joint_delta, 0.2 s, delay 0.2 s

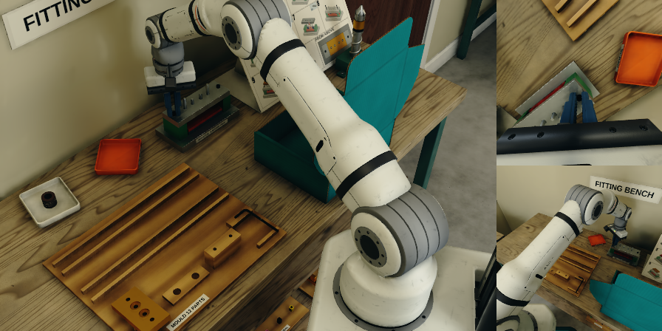R joints 41 60 64 0 55 -158, 582 -455 944, 0 0 -100, 89 45 0, 8. Torso joints 610. Base. Camera 137 646 1913, 17 -69 -70, -97 -23 0

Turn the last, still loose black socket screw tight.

R500497504499497973492 B500500500
